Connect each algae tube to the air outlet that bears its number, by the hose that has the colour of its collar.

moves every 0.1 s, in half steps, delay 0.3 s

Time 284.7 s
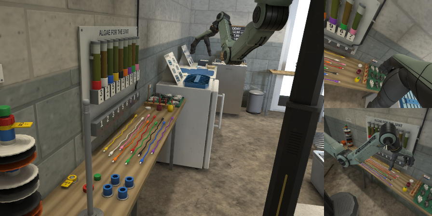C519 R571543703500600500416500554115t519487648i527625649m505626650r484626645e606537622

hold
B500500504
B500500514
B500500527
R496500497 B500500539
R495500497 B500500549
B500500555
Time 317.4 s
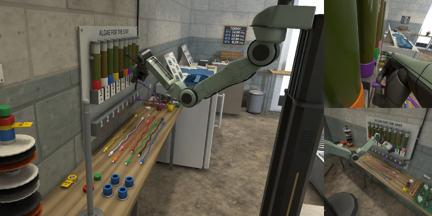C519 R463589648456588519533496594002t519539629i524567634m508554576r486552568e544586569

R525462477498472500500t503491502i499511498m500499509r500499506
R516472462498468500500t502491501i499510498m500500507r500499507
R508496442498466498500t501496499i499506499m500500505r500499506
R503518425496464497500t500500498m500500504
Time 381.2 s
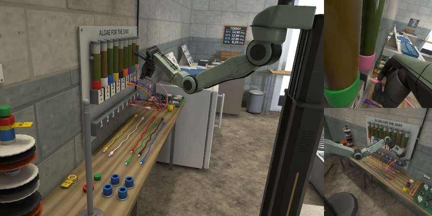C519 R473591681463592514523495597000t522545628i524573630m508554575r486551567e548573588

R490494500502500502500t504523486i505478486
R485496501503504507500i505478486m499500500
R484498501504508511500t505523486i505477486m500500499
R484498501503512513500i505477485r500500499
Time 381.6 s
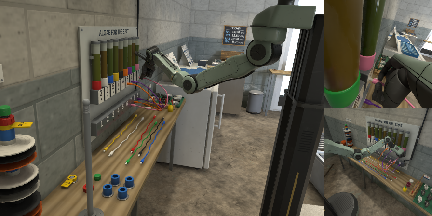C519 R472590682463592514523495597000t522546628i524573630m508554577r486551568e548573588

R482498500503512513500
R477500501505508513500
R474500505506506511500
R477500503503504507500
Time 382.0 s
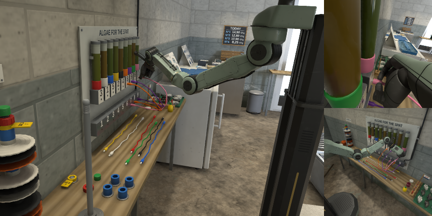C519 R471590682458589518531495595000t520547628i524574631m508554576r486551568e548574587

R484498501
hold
R485498501
hold
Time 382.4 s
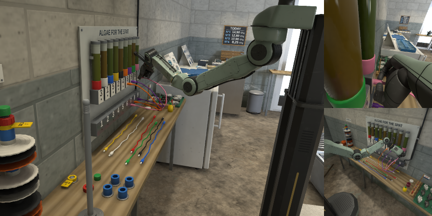C519 R469590682453585522535495593000t519547627i524574631m508554576r486551567e548576586

R483498503
R481498504
R479498504
R481498502
R490500500
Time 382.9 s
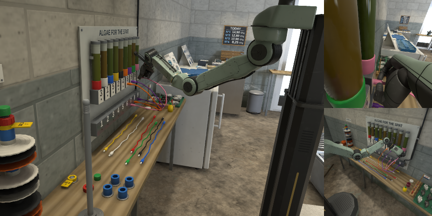C519 R469590682453585522535495593000t519547627i524574631m508554576r486551567e548575586

R500500498
R502500498
R504500499
hold
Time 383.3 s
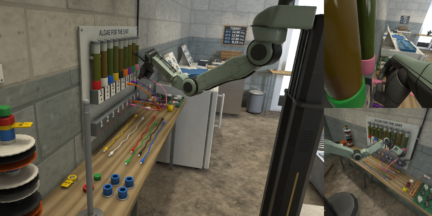C519 R469590682452585522535495594000t519547627i524574631m508554576r486551567e548576586

R502498498t505523485
hold
hold
R500500498t502512494i502487494
Rt501500500i500499500
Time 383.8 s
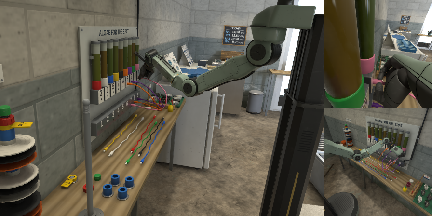C519 R469590682453585522534495594000t521547628i524574631m508554576r486551567e549577586

R500500498t500499500i500501500
R502498498500498500500
R518484493500492500500t500499500i500501500
R535468491500484500500t500498500i500501500
R539454490500478502500t500494500i499504499m500500501r500499501
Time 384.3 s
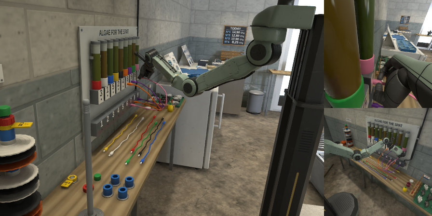C519 R469590682453585522535495594000t521546628i524575631m508554576r486551567e549577586

R533450487500476500500t501488500i499507499m500499506r500498506
R526454465500472498500t501488502i499507500m500498509
R518464434500470498500t501491502i499504500m500499509r500499507
R511480410502474498500t501496500i499500500m500500506r500499506
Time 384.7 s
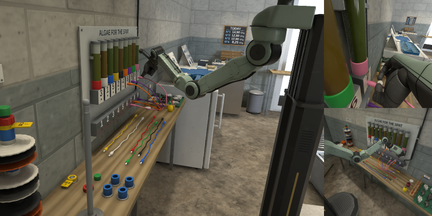C519 R475584680450585517525495597003t521543628i524577631m508554576r486551568e553580587

R505494397503478496500i500499500m500501504r500499505
R504504393501480496500
R502508392501480496500r500500502
R502510392501478496500
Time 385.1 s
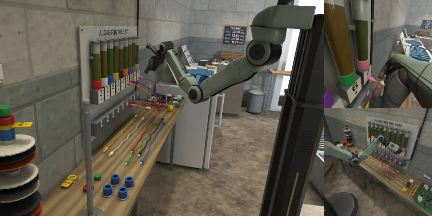C519 R480576664449586508503493600017t522531629i523583630m508552588r486549577e558589582

R504510393501478496500
R502514392500478498500
R500518392500478498500
R499524396498478498500
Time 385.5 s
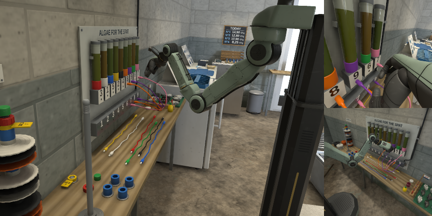C519 R480577643450587503489491599018t522531628i523582631m508553589r486548580e560596574

R497530397498476498500
R497538399498474500500
R496544401498474500500
R493552405496472499500
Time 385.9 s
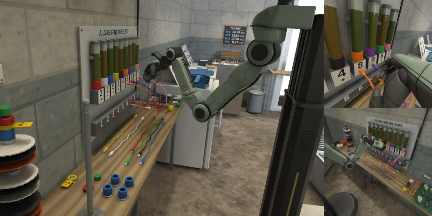C519 R481581619452587496473490596018t522531628i523582631m508553589r486548580e563604563

R491558408494472501500
R490560412494472501500
R491562414496472501500
R491564416496472501500
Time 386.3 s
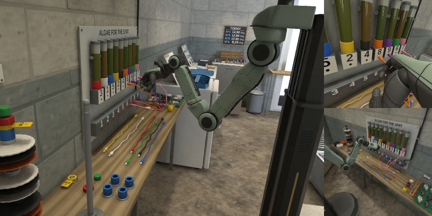C519 R480592595454588484452491587018t522531628i523582631m508553589r486548580e573613550

R491564416494472499500
R489564416496472499500
R489564416496474499500
R491566416496474499500
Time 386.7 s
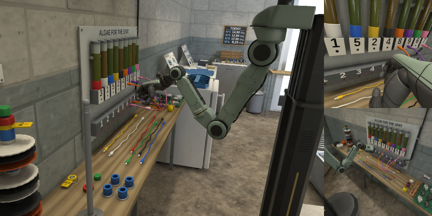C519 R478606575459587473435493576018t522531628i523582631m508553589r486548580e583618542

R491566416496472499500
R491566416496474499500
R489566416496474499500
R489566416496474497500
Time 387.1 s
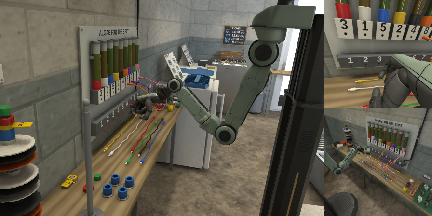C519 R476618558465587464422495563018t522531628i523582631m508553589r486548580e589620537

R489566418496474497500
R485570423498476498500
R484572431498478500500
R478564457498486500500
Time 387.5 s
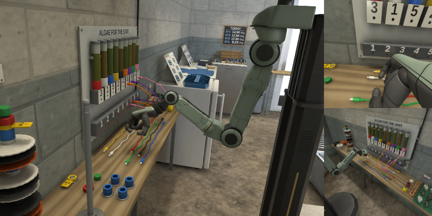C519 R474634537476586455410498544018t522531628i523582631m508553589r486548580e593621533

R477550483498494500500
R484528497
hold
hold
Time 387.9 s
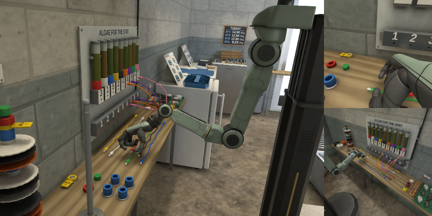C519 R471648525484586451405500531018t522531628i523582631m508553589r486548580e593621531

hold
R504496509502508500500
R509492516504516501500
R514490521504524501500
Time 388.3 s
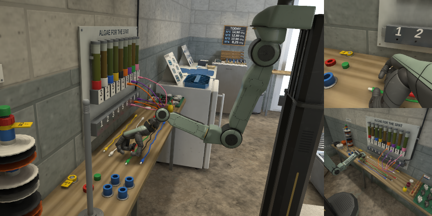C519 R469651524484586451405500531018t522531628i523582631m508553589r486548580e592621532

R517488526504530503500
R517488526505532503500
R517488526506530501500
R517486528506530501500
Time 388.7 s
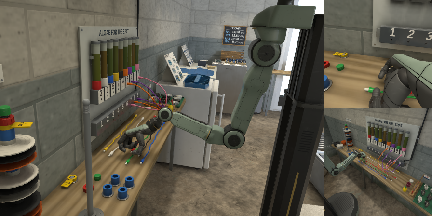C519 R471650527478586455409499541018t522531628i523582631m508553589r486548580e595622531

R517488528504532503500
R515488526504532503500
R514488523506528501500
R512490519506522501500
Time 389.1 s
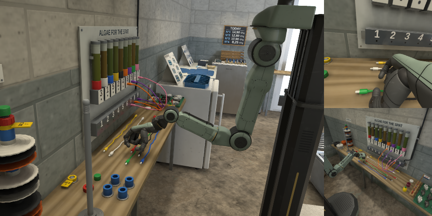C519 R474647534467587464421495561018t522531628i523582631m508553589r486548580e602623529

R509494514504516501500
R504498509502510500500
hold
hold
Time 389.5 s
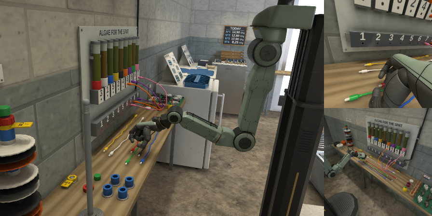C519 R477644540458588476437491577018t522531628i523582631m508553589r486548580e606623528

R496504491498492498500
R491508484496482497500
R486510479496476499500
R485512476496472499500
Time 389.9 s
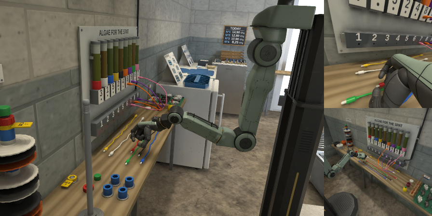C519 R478644541458588477439491579018t522531628i523582631m508553589r486548580e605623528

R485512474495468497500
R483512472495468497500
R483512472494468499500
R483512474494468499500
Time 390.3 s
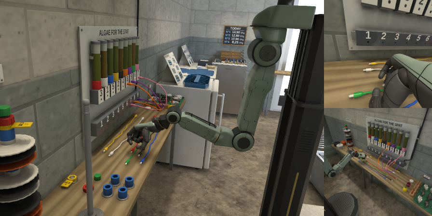C519 R475647535465588467425494566018t522531628i523582631m508553589r486548580e602623529

R483510474494470499500
R485510474496472499500
R488510479496478499500
R491506486496484499500
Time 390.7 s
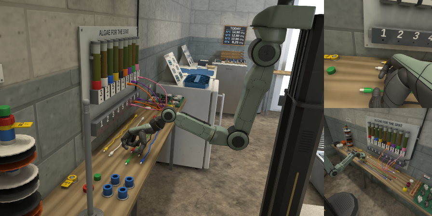C519 R472650528476587456411498545018t522531628i523582631m508553589r486548580e596622530

R495504493498492500500
hold
R500498500500500500500
R500498500
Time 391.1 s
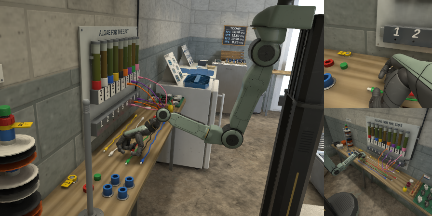C519 R469651524484586451405500531018t522531628i523582631m508553589r486548580e592621532

R500502500t500501500i500498500
R502516500t500505500i501495500
R502530500
R502538500i501495500
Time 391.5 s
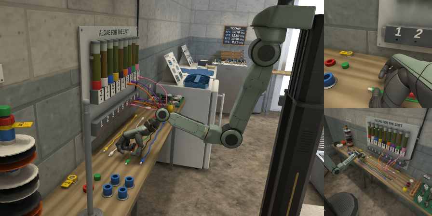C519 R469651524484586451405500531018t522531628i523582631m508553589r486548580e592621532

R502538500i500495500
R502530500t500501500i500495500
R502520500t500502500i501495500
R500510500t500503500i501495500
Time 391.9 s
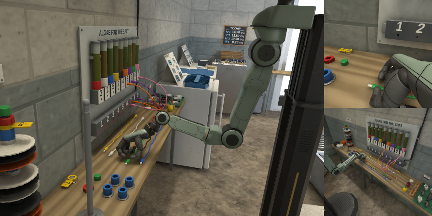C519 R470657524484586451405500531010t523535628i524577631m508553589r486548580e593621531

R500504502t500503500i501495500
Rt499503500i500495500
R500504500t499501500i500498499
Rt500505498i501494497m500499498r500500498
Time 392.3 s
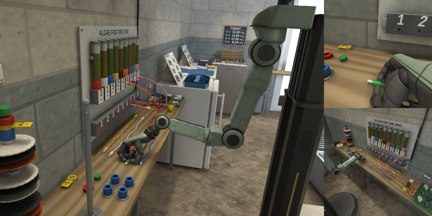C519 R470661524484586451405500531005t523538628i525570631m508553589r486548580e593621531

Rt501510496i502490495m500500496r500500496
Rt501511496i502489495m500500496
R500504500m500500496r500500496
Rm500500496r500500497
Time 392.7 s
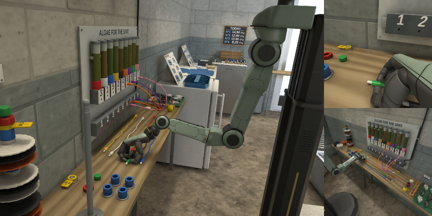C519 R470661524484586451405500531002t523539628i525568631m508552588r486548578e593621531

Rt500511496m500500496r500501497
Rm500500496r500501497
hold
R500502500m500500497r500501497
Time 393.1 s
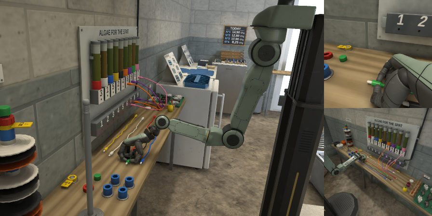C519 R470661524484586451405500531001t523539628i525567631m508553583r486548574e593621531

R504482499
R506460499m500501497r500501497
R506444501500500502500t501508497i501492496r500501498
R505436505499500504500t501505498i501495497r500501498
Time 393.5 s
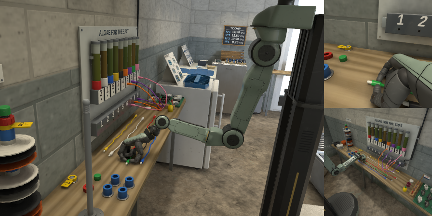C519 R470661524484586451405500531001t523539629i525567631m508553578r486550570e594622531

R506420509498498508500r500501499
R505404515496498511500i501494497
R503396517495498513500t501507497i501493496
R503394517495498513500t501508497i501492496
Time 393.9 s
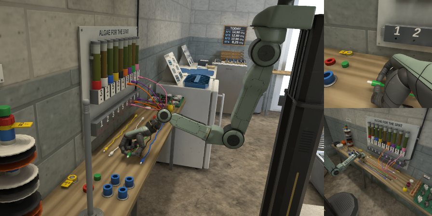C519 R471648525482585451405498531002t522539629i525567631m508554576r486551567e594622532

R501394516495498513500t501509496i502491495
R496394518496500511500t501510496i502490495
R492394517496500509500t501511495i502489494
R488394516496500507500
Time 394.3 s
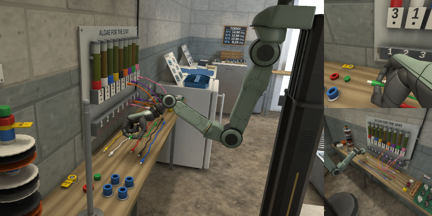C519 R472628528475582448405490531002t523539629i525567631m508554576r486552567e592621533

R487394516496502507500t501509496i501491496
R485394513496504507500t501508496i501492496
R481394512497504505500t501509496i502491495
R479394514497504504500t501511495i502490494
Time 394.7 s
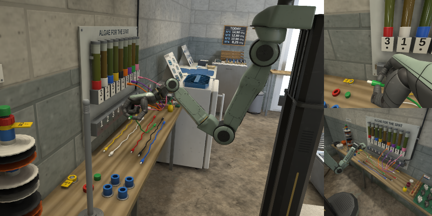C519 R470601532468578446407483532002t522539629i525567631m508554576r486552567e580618538

R479394514497504504500
R479396514497506505500
R479396512499506506500
R479394512499506504500t501509496i502491496
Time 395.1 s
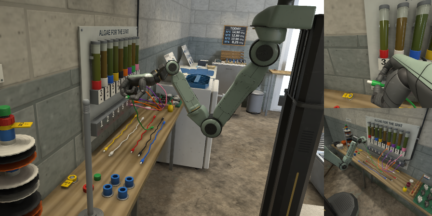C519 R466580535463575446408480535002t522539629i525567631m508554576r486552567e568612542

R477394512497506504500t501506497i501494497
R477396514497506504500t501507497
R476396515499506506500t501509496i501492495
R477400520499510506500t501505498i501495498
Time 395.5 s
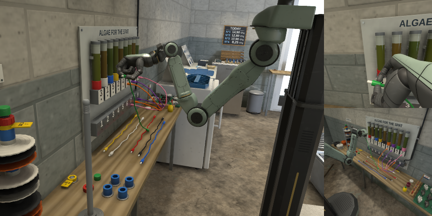C519 R461557538458573446411478539002t522539629i525567631m508554576r486552567e551601548

R481424533499520506500
R486460546498528508500
R496520548500532508500t500507497i501494496
R505572546503534505500t500508497i501493496
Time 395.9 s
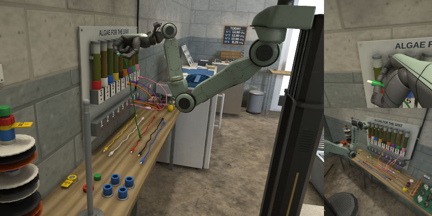C519 R455532542451570448415475546002t523539629i525567631m508554576r486552567e534583553

R510598541504530503500t501509496i502492495
R513604535504526503500t501510496i502491495
R515606534504526503500t501511495i502490494
R515604534504526503500
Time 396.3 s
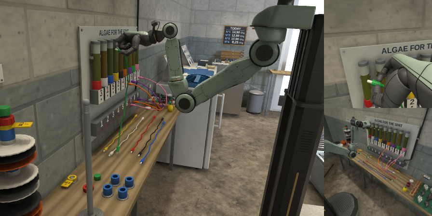C519 R454536552439568460427472563002t523539629i525567631m508554576r486552567e539589551

R513604533504526503500
R513602535504526501500
R514600540504526499500
R516598542506526499500
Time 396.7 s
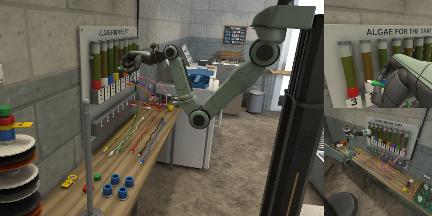C519 R456559561431568474442469575002t522540629i525567631m508554576r486552567e558606544

R515596546509526498500
R514592550509526496500
R515588554509528496500i502491495
R518584561509530494500i502490495
